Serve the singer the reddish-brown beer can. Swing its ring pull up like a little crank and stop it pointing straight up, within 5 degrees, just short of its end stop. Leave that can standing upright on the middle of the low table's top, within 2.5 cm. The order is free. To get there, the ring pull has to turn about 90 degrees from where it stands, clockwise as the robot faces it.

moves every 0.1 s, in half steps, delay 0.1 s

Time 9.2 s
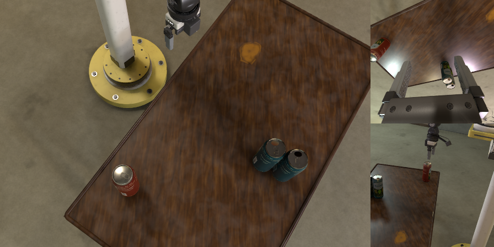C569 R507684379500600500573500568068

hold
R492508487500504500500
R479520464500510500500
R466532442500514500500
R459540429500516500500
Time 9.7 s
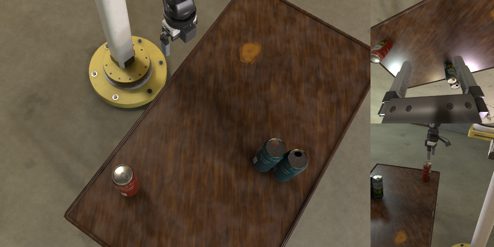C569 R505686375500600500575500566068

R455546421500518500500
R452548418500520500500
R453548417500518500500
R454548418500518500500
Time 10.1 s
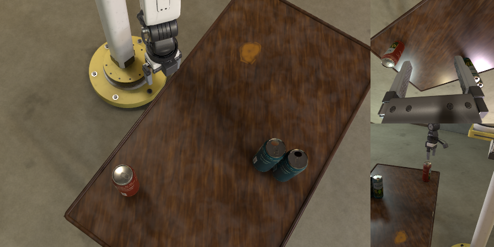C569 R494697357500600500584500554068

R453548419498518499500
R453550419494518498500
R454552418492520497500
R456554419491520496500
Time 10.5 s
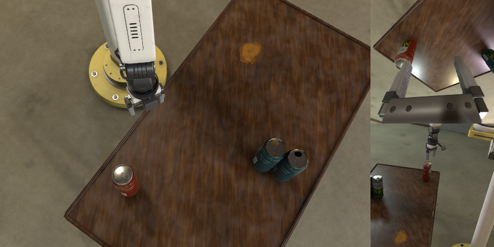C569 R484707340501600498590500543068

R455554421490518497500
R456556422488518496500
R458560423488518496500
R460564424487520498500
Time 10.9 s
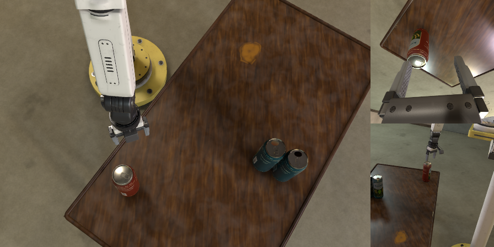C569 R475719324503600491595499530068

R465558436488516499500
R473550452491512498500
R486532472
R493514490
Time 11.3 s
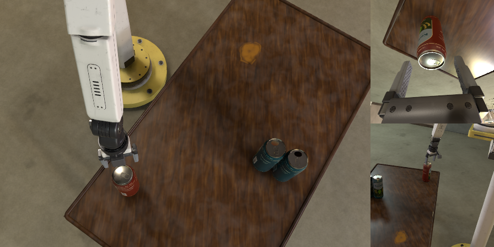C569 R468731312503599484598500520068

hold
R500500500
R503500500498502499500
hold
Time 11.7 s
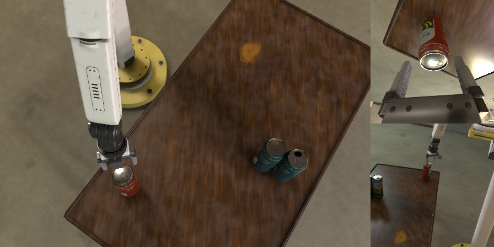C569 R468731311503599483598500520068

R500500500500500500500
hold
hold
R500522503497500500500
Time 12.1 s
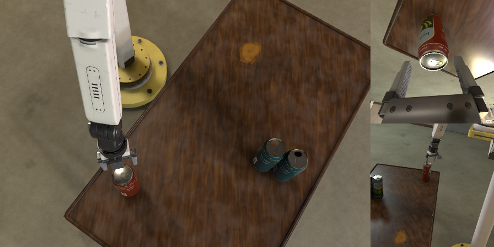C569 R468731311504598483598500519068

R502546501496500499500
R502556497496500499500
R500550490
R502536484497500500500
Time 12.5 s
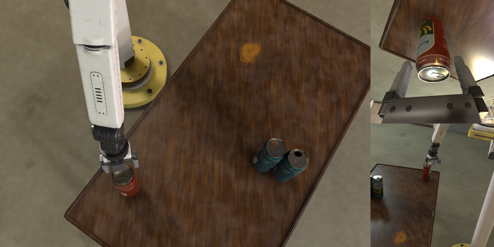C569 R468740311504598481598500519068

R504524478
R507516475498500499500
R505510476
R504504485
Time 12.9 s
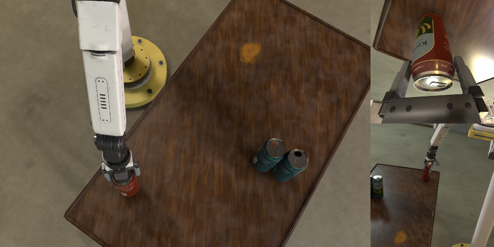C569 R469745306504598480598500519068

hold
hold
hold
R498498499500500500460
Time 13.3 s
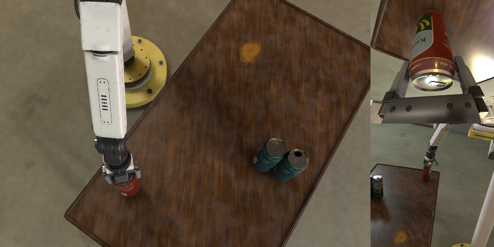C569 R469745305504598480598500519068

R500498500500500500460
R500500500500500500460
R500500500500500500490
R506494502500500500490
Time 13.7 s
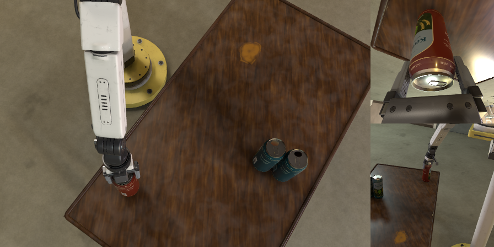C569 R469745305504598480598500519065

R516482505500500500490
R534472508
R550472513
R571476526
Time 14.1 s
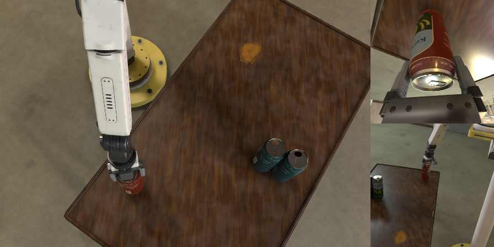C569 R474742307504598480598500519065

R586478535
R597482541
R602488544
R601490546
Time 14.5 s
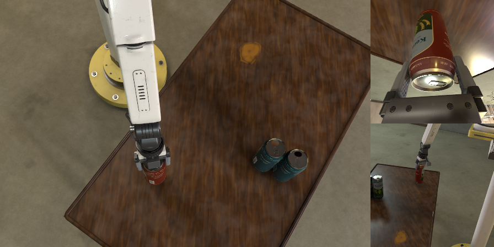C569 R492739314504598480598500519065

R598492549
R598494549
R599496552
R596496555
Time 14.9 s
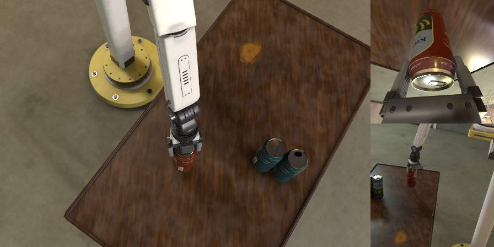C569 R511738323504598480598500520065

R596498555
R595500557
R594500558
R593500560
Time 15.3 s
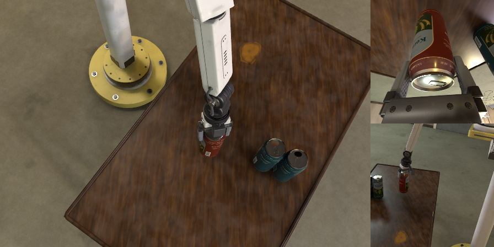C569 R534738336504598480598500520065

R591502562
R584506558
R575508554
R557512543
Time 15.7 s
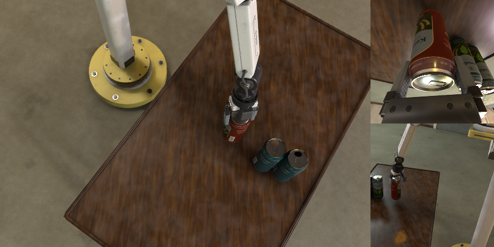C569 R552739348504598480598500519065

R541514531
R523514520
hold
hold
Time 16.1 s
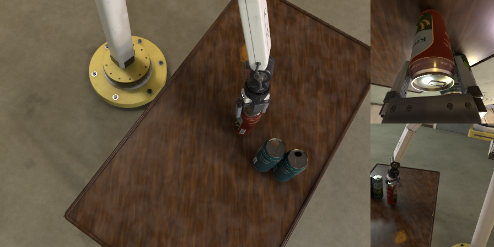C569 R560743354504598480598500519065

hold
R500496500
hold
R500502500
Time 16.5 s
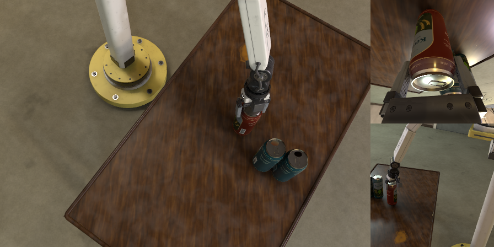C569 R560742354504598480598500519065

R500510500
R500514500
R500512500
R501506498
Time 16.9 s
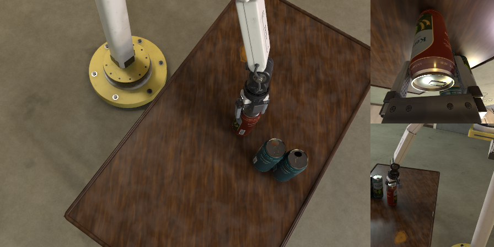C569 R560745354504598480598500519065

hold
hold
R500504500500500500514
hold
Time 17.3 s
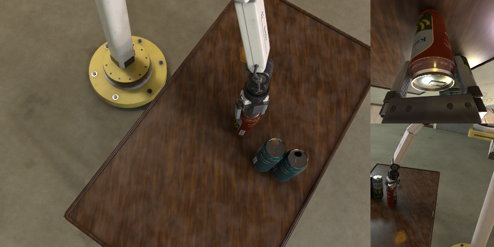C569 R560745354504598480598500519065

R499500502
R499480502502496501500
R499462502504490501500
R502452501509482502500
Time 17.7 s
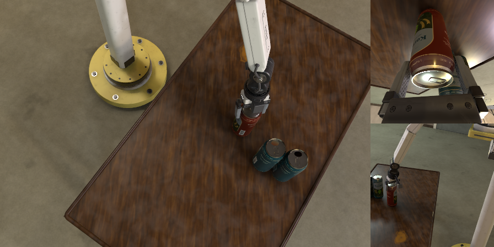C569 R560743354504598481598500522068

R502452501512474504500
R504456501515468506500
R507464500517466508500
R508476499518466509500
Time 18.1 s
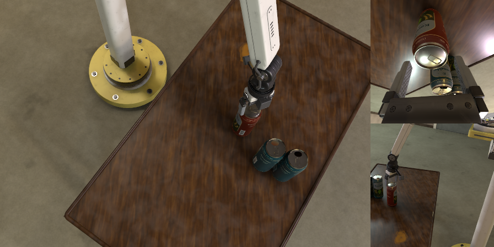C569 R560733354504599490592500540068

R508486499516468509500
R506494499509478504500
R502498501503490502500
hold
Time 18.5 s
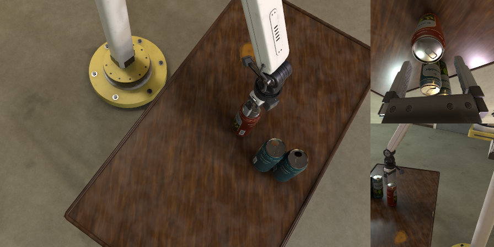C569 R562731354501600500583500556068

hold
hold
R498500499500478500460
R498500499500454500460
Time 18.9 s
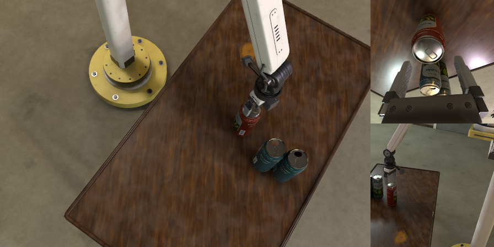C569 R562731354500600500582500558068

R500500500500440500460
R500500500500438500481
R500500500500442500500
R500500500500452500500
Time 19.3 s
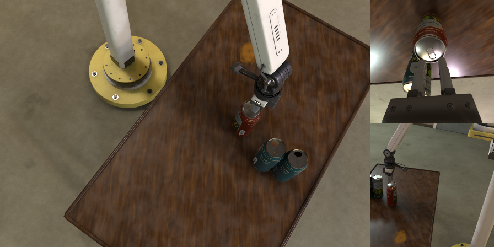C569 R562731354500600500551500586019

R500500500500470500500
hold
hold
hold
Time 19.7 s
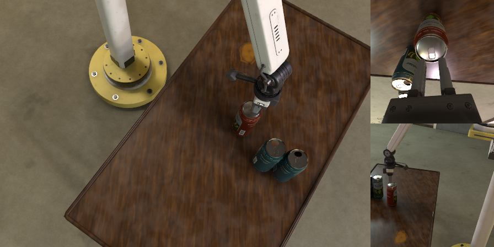C569 R562731354500600500534500594019

R504512498
R508524496
R505526496
R504520498
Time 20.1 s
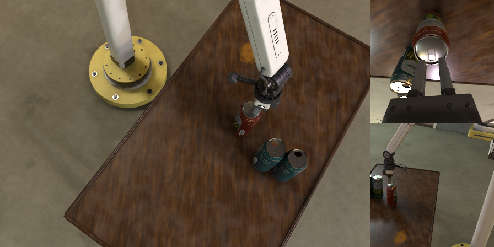C569 R562734353500600500535500594019

R501514498
R500512500
hold
hold
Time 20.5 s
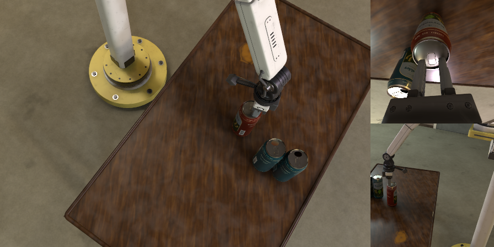C569 R563737353500600500535500594019

R500502500
hold
hold
R500502500500500500497
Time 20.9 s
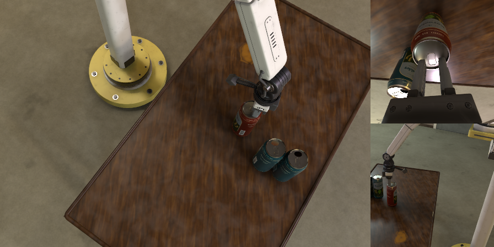C569 R563737353500600500535500594019

hold
R500502500500500500497
hold
R499502502500500500497
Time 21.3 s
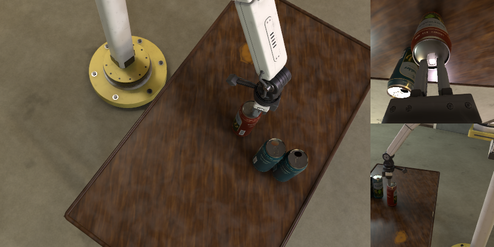C569 R563737353500600500535500594014

hold
R500502500500500500497
hold
R500500500
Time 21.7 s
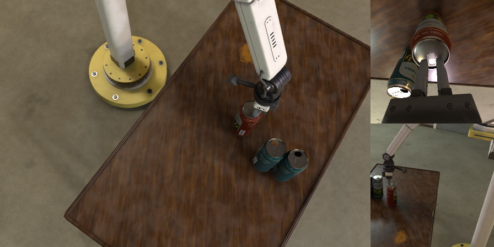C569 R563737353500600500535500594013

R499496502
R497492500500500503500
R497488500504500508500
R497484500505500514500
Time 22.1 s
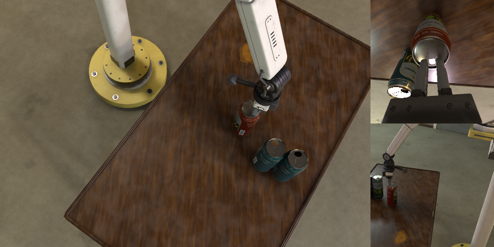C569 R562736353499600500535500594013

R496482499507500518500
R493486502506500519500
R492490504507500518500
R492492504505500514500
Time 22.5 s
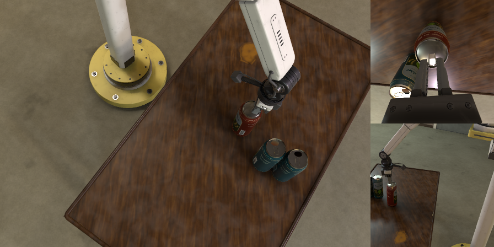C569 R561733354488599504535500594013

R493494502
R494496501498500496500
R496498502493500482500
R496498502491500473500
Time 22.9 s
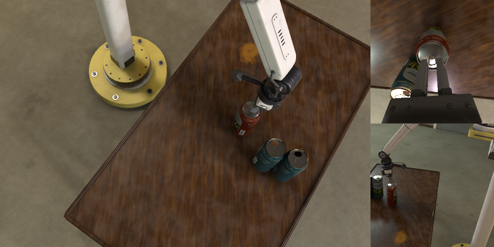C569 R560732354485599505535500594013

R493498502490500467500
R494498501490500467500
R496498499493500480500
hold
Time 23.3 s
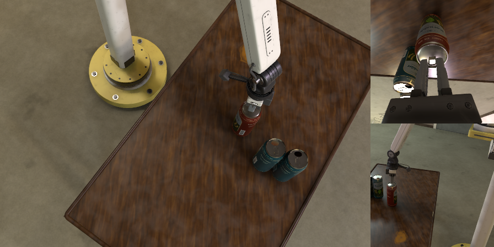C569 R559732355507600498535500594013

R500498500
hold
R500498500500500500540
R500498500500500500540
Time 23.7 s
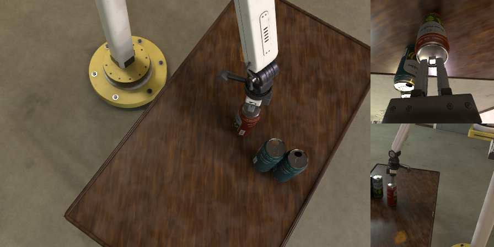C569 R559732355508600497535500594013

R499500502500500500540
R499502502500500500526
hold
hold
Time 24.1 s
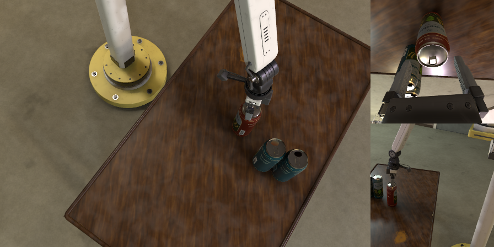C569 R559732355508600497535500594068

hold
R500488500
R500468500
R500444500
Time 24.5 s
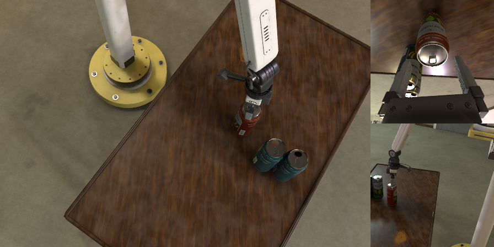C569 R559731355508600497535500594068

R499428502
R489434504
R476454509
R474476508
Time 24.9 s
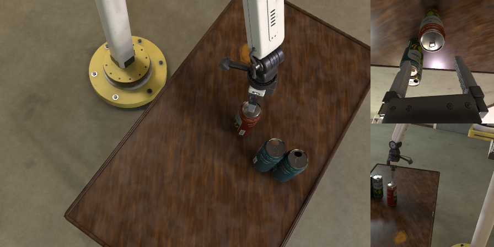C569 R557718355509600497535500594068

hold
R497498500
hold
hold
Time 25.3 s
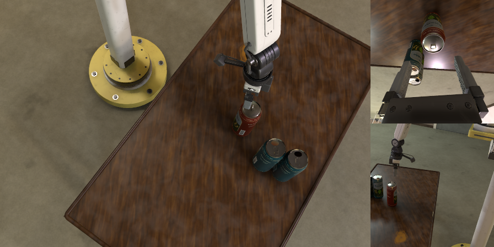C569 R554715356508600497535500594068

hold
hold
hold
hold
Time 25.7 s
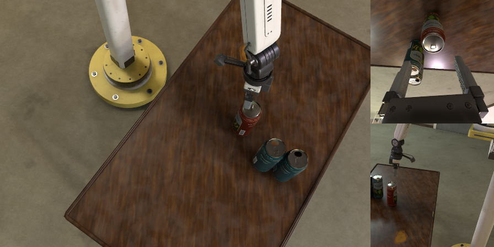C569 R554715356508600497535500594068

hold
hold
hold
hold
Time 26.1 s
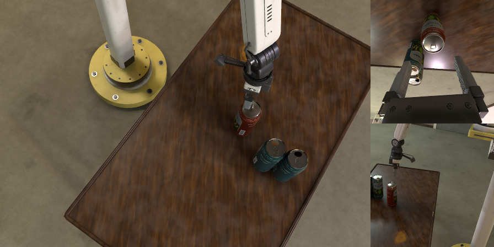C569 R554715356508600497535500594068

hold
hold
hold
hold
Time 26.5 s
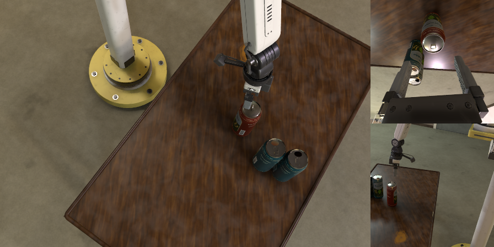C569 R554715356508600497535500594068

done
